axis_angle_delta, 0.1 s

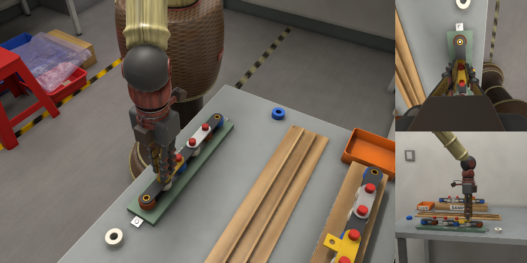R 267 -615 868, 0 0 -100, -98 19 0, 17. Base. Camera 531 -1027 1481, -27 64 -72, 93 37 -1

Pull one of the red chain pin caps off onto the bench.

position: 1.3 0.0 0.9; gripper: 0.9
base: 0.0 0.0 0.0
